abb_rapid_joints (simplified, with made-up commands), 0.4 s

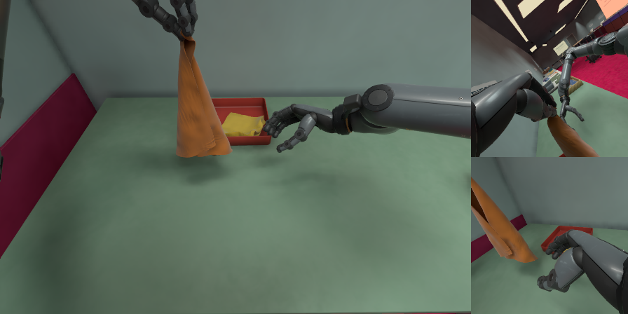R joints 84 89 -90 123 140 -19 16, 517 -100 165, -25 74 -62, 95 31 -1, 50, tips 17 14 124, 27 80 125, 6 80 125, -16 81 121. L joints 61 50 -8 98 125 -87 -28, 506 82 413, -6 -50 -86, 9 86 -50, 0, tips 16 -39 125, 24 -52 125, 6 -50 126, -13 -48 121. Torso joints 583. Base. Head 0 49. Camera 129 0 535, 66 0 -75, 0 -100 0
T_ROB_R: MoveAbsJ [84.1,89.4,-89.9,123.5,139.5,-19.0,15.9], v10, fine, tool0;
T_ROB_R: g_MoveTo 50.1;
T_ROB_R: Set_thumb [16.9,13.5,123.5];
T_ROB_R: Set_index [26.6,80.0,124.8];
T_ROB_R: Set_middle [5.6,80.2,124.7];
T_ROB_R: Set_ring [-15.6,80.7,121.4];
T_ROB_L: MoveAbsJ [60.8,50.3,-7.9,98.5,124.9,-86.5,-28.3], v10, fine, tool0;
T_ROB_L: g_MoveTo 0.0;
T_ROB_L: Set_thumb [16.4,-38.8,124.8];
T_ROB_L: Set_index [24.0,-52.4,124.8];
T_ROB_L: Set_middle [5.6,-50.3,126.3];
T_ROB_L: Set_ring [-12.6,-47.6,121.1];
Set_torso [582.5];
Set_base [0.0,0.0,0.0];
Set_head [-0.1,48.7];

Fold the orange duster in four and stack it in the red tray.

T_ROB_R: MoveAbsJ [78.7,88.1,-84.5,121.2,145.7,-21.2,9.3], v60, fine, tool0;
T_ROB_R: Set_thumb [17.0,13.4,123.5];
T_ROB_R: Set_index [26.5,80.2,124.8];
T_ROB_R: Set_middle [5.6,80.5,124.7];
T_ROB_R: Set_ring [-15.9,80.4,121.3];
T_ROB_L: MoveAbsJ [64.7,45.9,-9.2,91.9,128.2,-93.2,-33.3], v80, fine, tool0;
T_ROB_L: Set_thumb [19.4,-61.5,116.0];
T_ROB_L: Set_index [22.9,-41.3,120.8];
T_ROB_L: Set_middle [5.6,-41.6,121.9];
T_ROB_L: Set_ring [-13.0,-47.9,121.0];
Set_base [0.2,0.0,0.0];
